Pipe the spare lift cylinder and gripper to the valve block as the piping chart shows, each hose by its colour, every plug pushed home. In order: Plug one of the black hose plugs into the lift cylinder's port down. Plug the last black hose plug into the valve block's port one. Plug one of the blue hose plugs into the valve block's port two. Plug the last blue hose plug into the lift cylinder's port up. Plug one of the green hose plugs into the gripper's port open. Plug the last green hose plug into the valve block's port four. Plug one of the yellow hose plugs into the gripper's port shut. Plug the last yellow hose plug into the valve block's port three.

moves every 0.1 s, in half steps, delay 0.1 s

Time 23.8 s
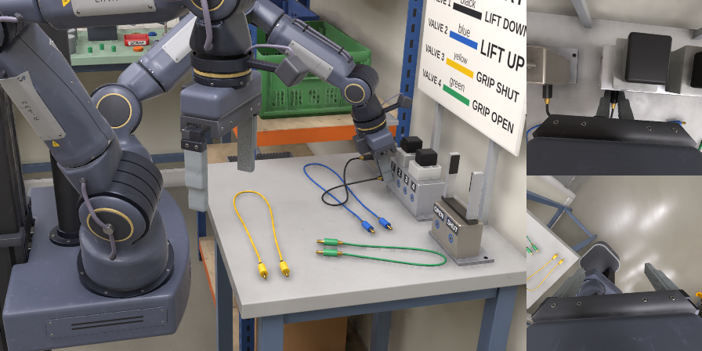C524 R489582436500600500459500409110e416534462 L569653599533594507522500402013e484559614

hold
hold
L494498499500500500515
L494498499500500500513
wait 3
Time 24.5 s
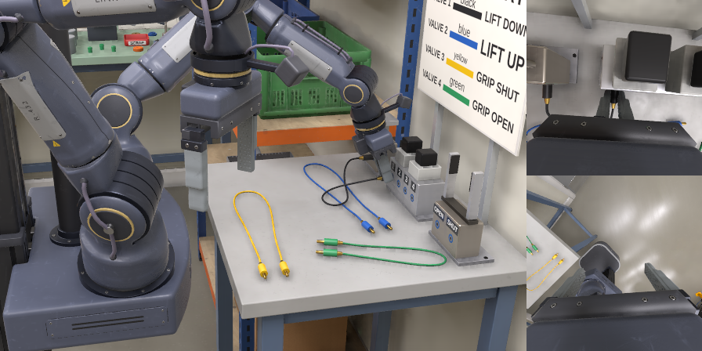C524 R489582436500600500459500409110e415534462 L569653599534594507522500403014e484558613

hold
hold
hold
hold
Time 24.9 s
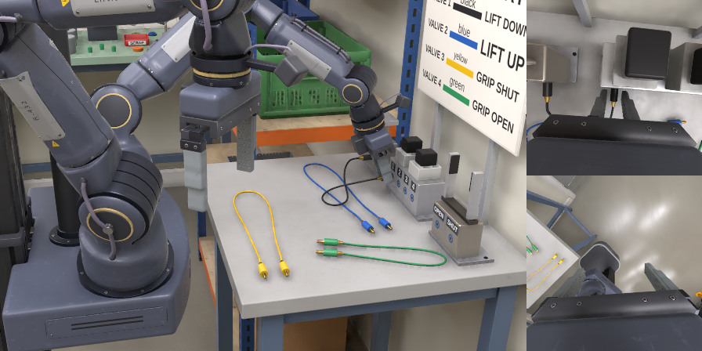C524 R488582436500600500459500409110e416534462 L569653599534594507522500402026e484558613

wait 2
L494486499
L490474497500502500500
L484460486500512500500
L478456471500524500500
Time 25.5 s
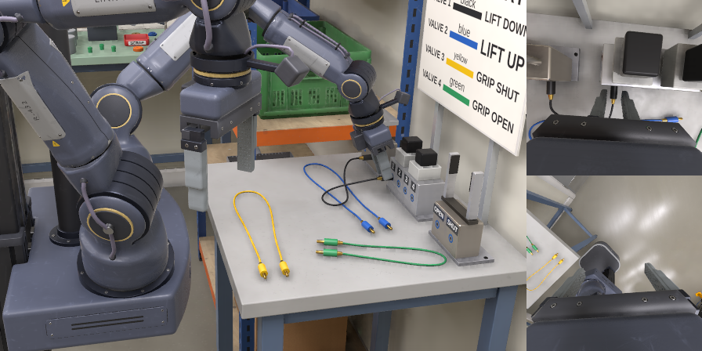C524 R489582436500600500459500409110e416534462 L567650598534594507521500402026e482557614

L475462451500546500500
L475474433500564500503
L473484421500578500500e494514531
L472490417500580500500e504524530
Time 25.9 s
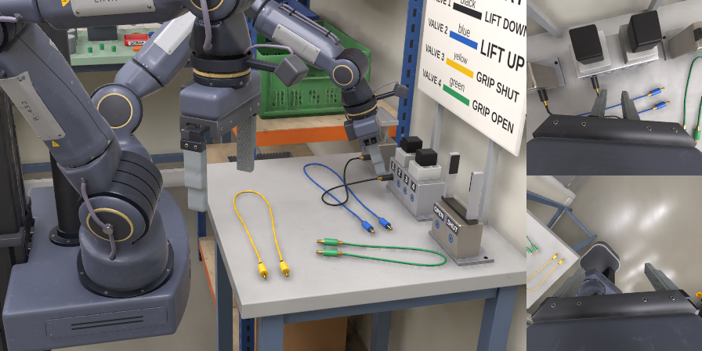C524 R488582436500600500459500409110e416534462 L563643586534594494483500401026e478554617

L472496417500582500500
L470502415500584500500
L470510417500582500500
L473514423500576500500
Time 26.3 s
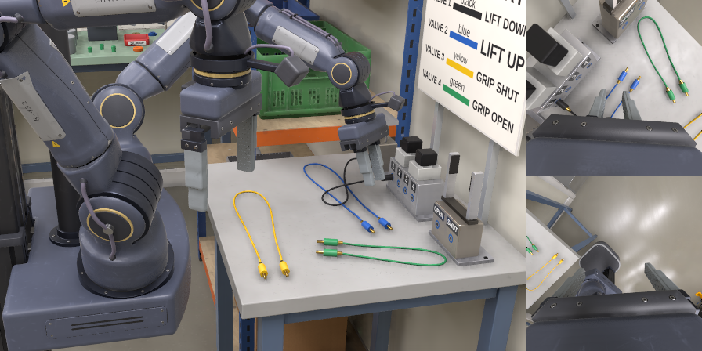C524 R489582436500600500459500409110e416534462 L556643567523594475425500433029e481561622

L477526439500562500500
L482536456500544500500
L489536479500522500500
L495528493498508498500
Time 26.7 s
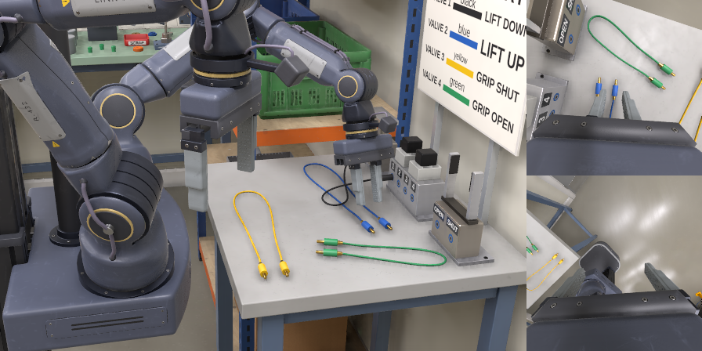C524 R489582436500600500459500409110e416534462 L553649557513594469408500461029e486567621

L496516501
L498506500500500500500
hold
L498498500
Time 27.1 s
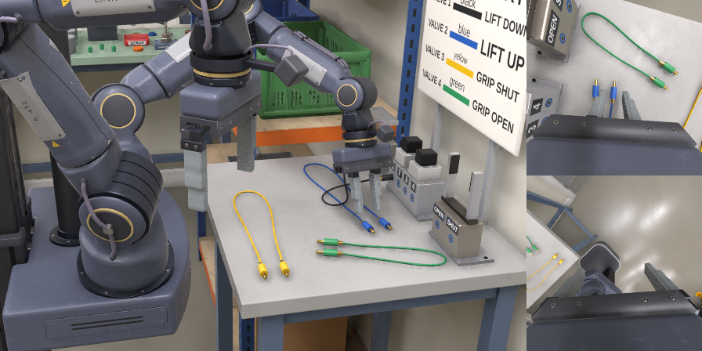C524 R488582436500600500459500409110e416534462 L553652557513594468407500463029e488570621

hold
hold
L498510502
L498524502
L498536502
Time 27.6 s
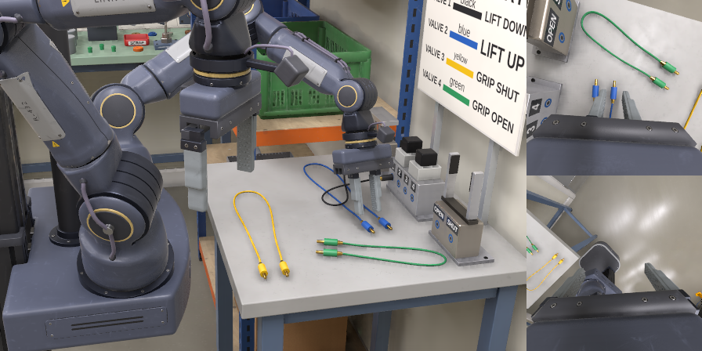C524 R488582436500600500459500409110e416534462 L553653557513594468407500462029e488570621

L500538500500502500500e513526504
L498530500
L498518500
L498506500
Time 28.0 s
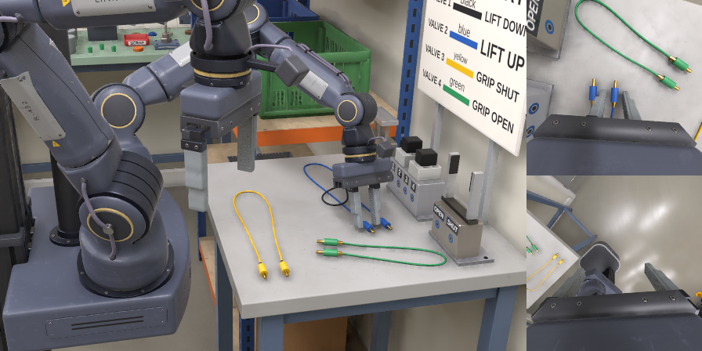C524 R489582436500600500459500409110e416534462 L553661557512594468407500463029e490575622

hold
hold
L498498500500500500471
hold
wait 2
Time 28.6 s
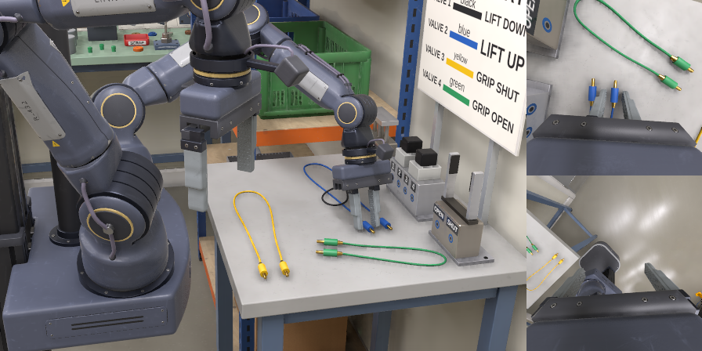C524 R488582436500600500459500409110e416534462 L553661557512594468407500463021e491575622

hold
hold
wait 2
L498484500
L498468502
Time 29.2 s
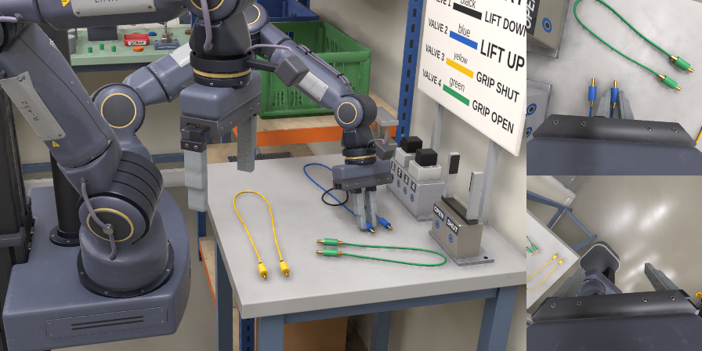C524 R489582436500600500459500409110e416534462 L553661557512594468407500463013e491575622

L499446504500496498500
L499436508500488500500
L505438522500470500500
L509458537500450500500
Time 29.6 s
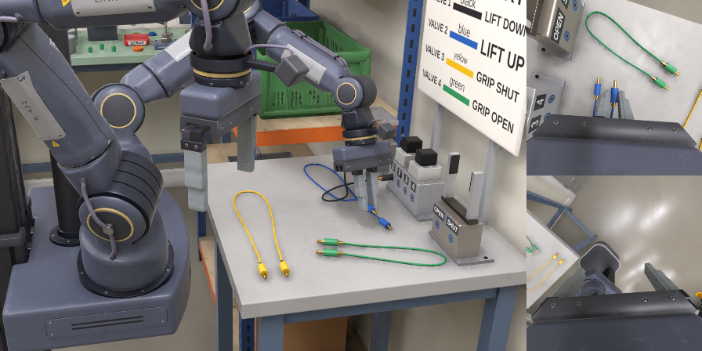C524 R488582436500600500459500409110e416534462 L554649558515594469410500457013e487569622

L513474551500432500500
L516482558500422500500
L515490563500418500500e475460481
L515496565500418500500
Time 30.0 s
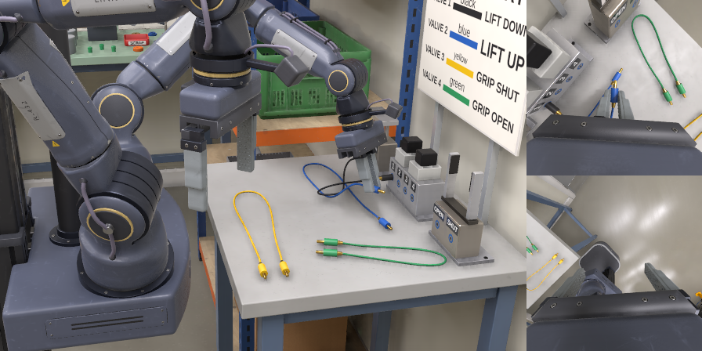C524 R488582436500600500459500409110e416534462 L557645569528594480441500419013e481559620

L513502565500416500500
L513504563500418500500
L512508559500426500500
L515514550500440500500
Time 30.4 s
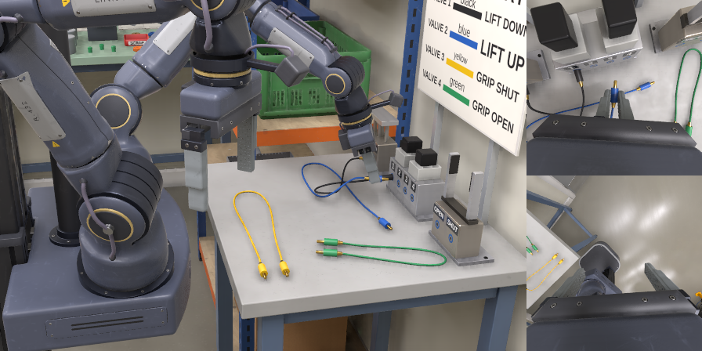C524 R489582436500600500459500409110e416534462 L560645582534594499497500400013e478552613

L517524534500460500500
L517530520500478500500
L514526510500492500500
L509518505
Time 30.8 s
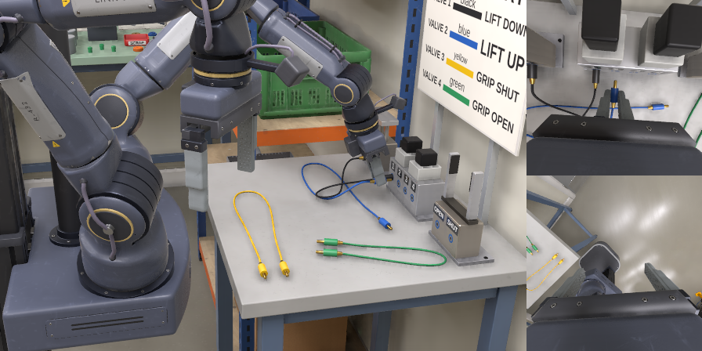C524 R489582436500600500459500409110e416534462 L564651588533594507522500402013e482554609

L502508502
L500502500
hold
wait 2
L502498502
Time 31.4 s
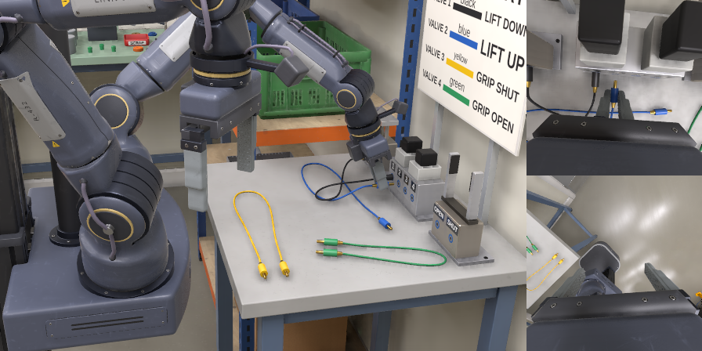C524 R488582436500600500459500409110e416534462 L565653589533594507522500402013e484555608

L508500503500498498500
L512500502
L512498502
L513498504
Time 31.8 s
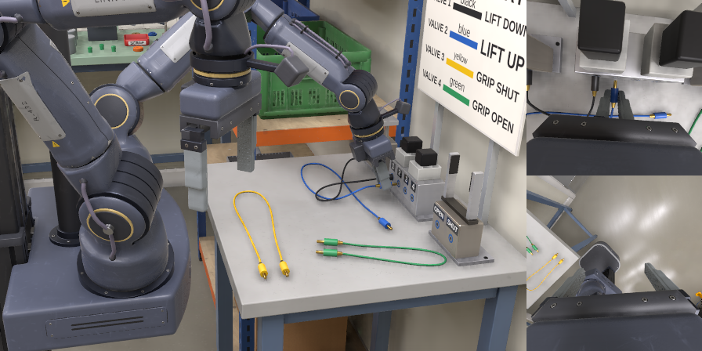C524 R489582436500600500459500409110e416534462 L567653589533594508523500403013e485556608

L515498506
L517498506
L519498505
L517498506
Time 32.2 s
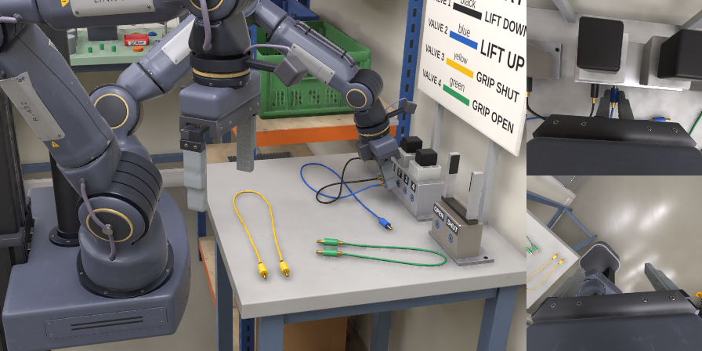C524 R488582436500600500459500409110e416534462 L570653590533594507523500403013e486558608

L519498505
L517498506
hold
hold
hold
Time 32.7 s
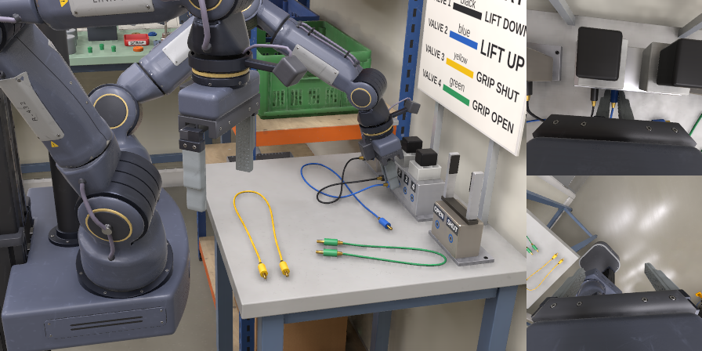C524 R488582436500600500459500409110e416534462 L571653590532594507523500403013e487560608

L502500502
L496500501
L494498501
hold
hold
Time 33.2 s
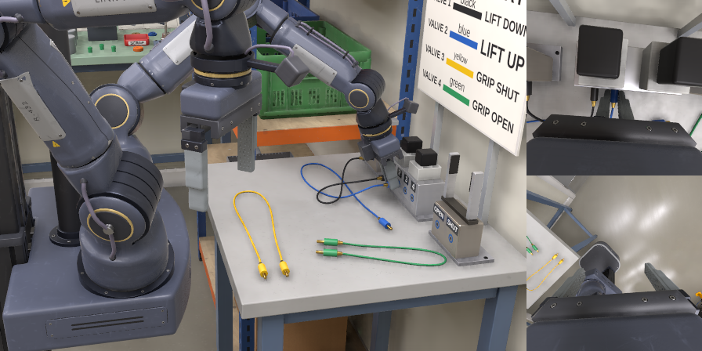C524 R489582436500600500459500409110e416534462 L571653590534594508523500403013e487559608

hold
L494498501500500500515
L494498501500500500513
hold
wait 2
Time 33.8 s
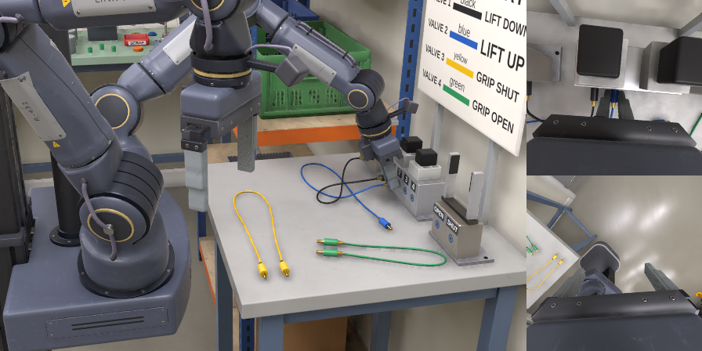C524 R489582436500600500459500409110e416534462 L571653590534594507523499403015e486558608

L498498500
hold
hold
hold
L494488499
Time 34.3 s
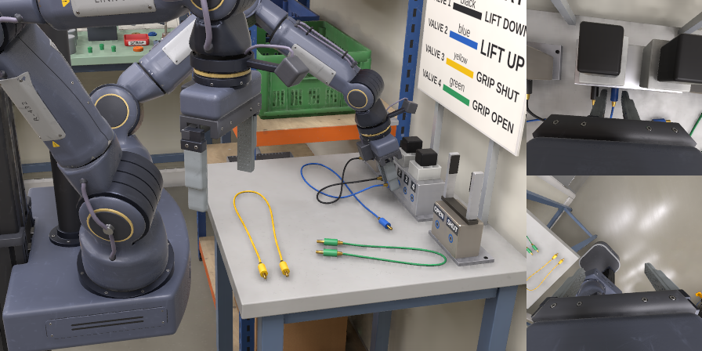C524 R489582436500600500459500409110e416534462 L570653590534594508523500403026e486558608

L490476497500502500500
L484462488500512500500
L483458478500526500500
L485466464500548500500e484496528
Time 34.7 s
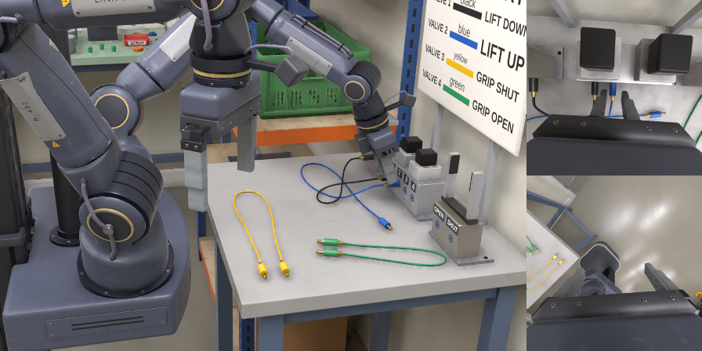C524 R488582436500600500459500409110e416534462 L568647588534594506517500401026e484556609

L486478454502566500503e493510537
L488488445502578500500
L488492441500582500500
L488498439500584500500
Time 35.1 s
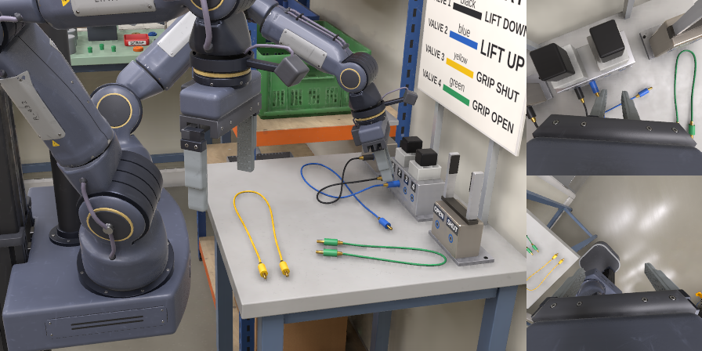C524 R488582436500600500459500409110e416534462 L566643578533594490470501405026e482557615

L488502441500584500500
L486506443500580500500
L487512447500578500500
L488522457500564500500
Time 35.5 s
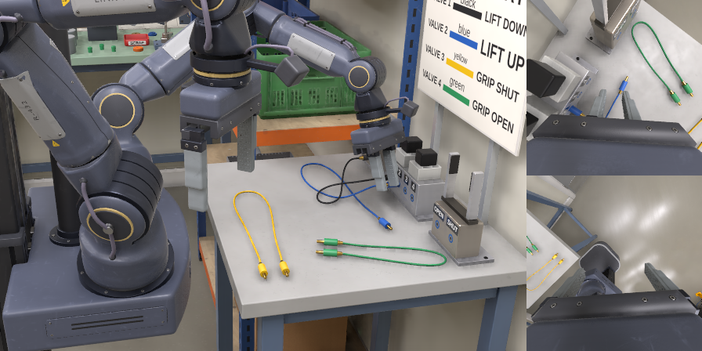C524 R489582436500600500459500409110e416534462 L564644566521594473421500439029e486565620

L490534473500544500500
L494534485500524498500
L497528494
L496516499
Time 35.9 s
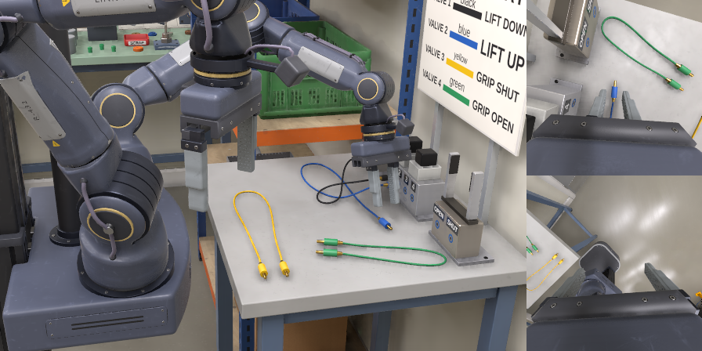C524 R489582436500600500459500409110e416534462 L563650560514594469407501462029e491573620

hold
L498498502
hold
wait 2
L498510500
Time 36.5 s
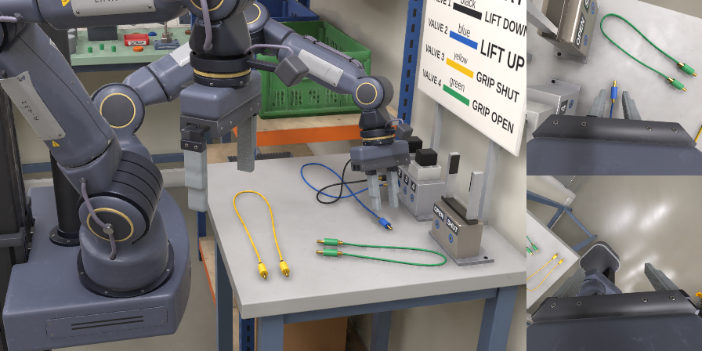C524 R488582436500600500459500409110e416534462 L562652561514594469407501462029e491574620

L500522500498502502500e508522503
L500534500e511528505
L500538500e510526503
L498528500
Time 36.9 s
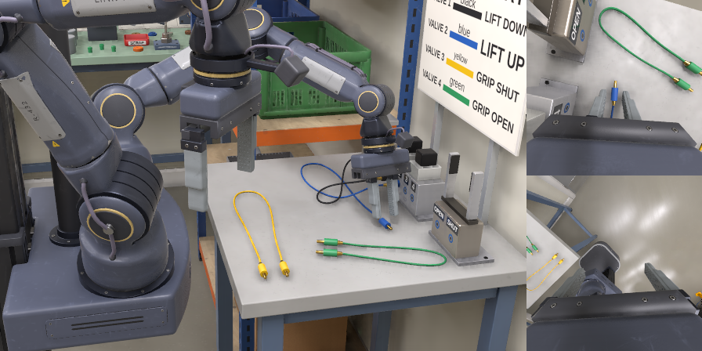C524 R489582436500600500459500409110e416534462 L563657560512594468407500463029e493577620

L496520501
L498506502
hold
hold
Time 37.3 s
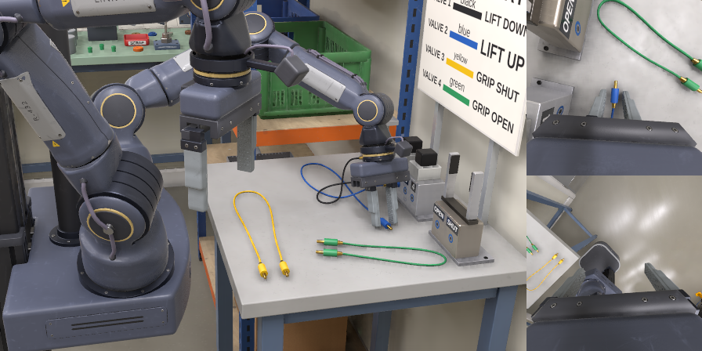C524 R489582436500600500459500409110e416534462 L563661561512594468407499463029e494580620

L498498500500500500471
hold
hold
hold
hold
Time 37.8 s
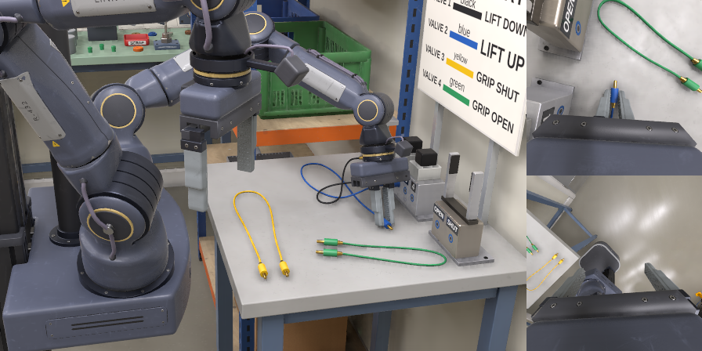C524 R489582436500600500459500409110e416534462 L563661560512594468407499463013e494580620

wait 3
L498486500
L498468502
L497446506500496498500
L495432519500490500500
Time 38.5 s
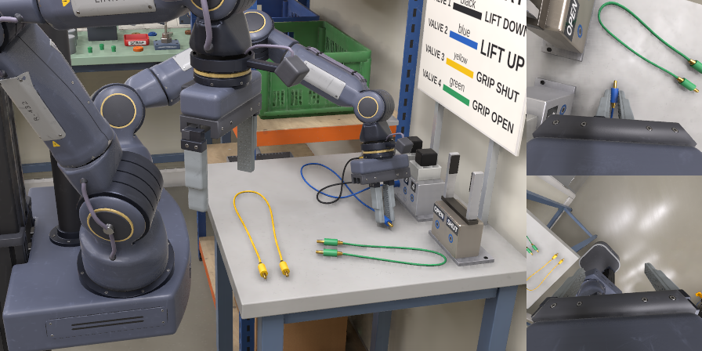C524 R489582436500600500459500409110e416534462 L563658561512594468407500463013e493578620

L490438548500476500500
L487450579500460500500
L483468607500444500500
L480478622500436502500e433452540
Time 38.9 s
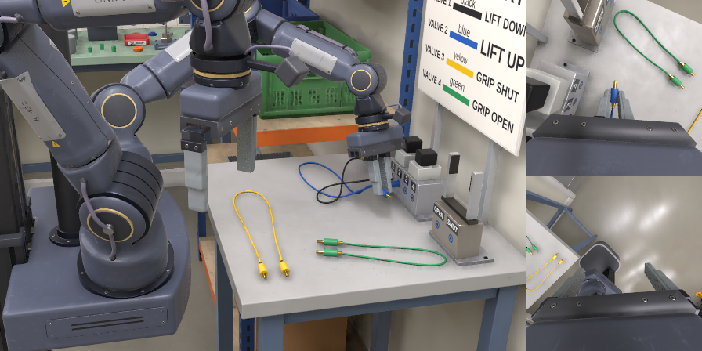C524 R489582436500600500459500409110e416534462 L561646570518594471415500448013e485568624

L478484630500434502500e434458535
L478488630500434500500e437460525
L478496634500432500500e442462516
L476504631500432500500e455472510
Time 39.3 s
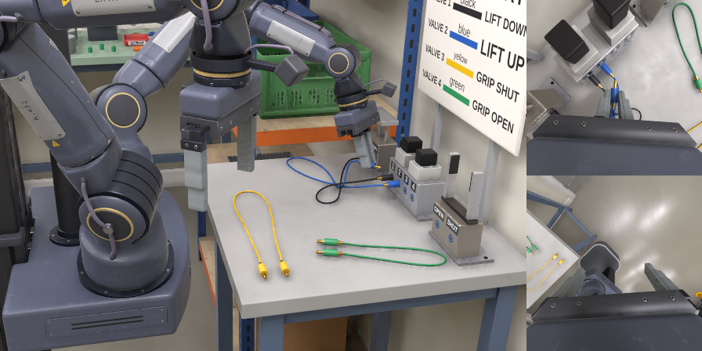C524 R488582436500600500459500409110e416534462 L557642597529594482449500414013e471559631

L476510635502430500500
L476514631502432500500
L480516620500440500500
L487520599500450500500
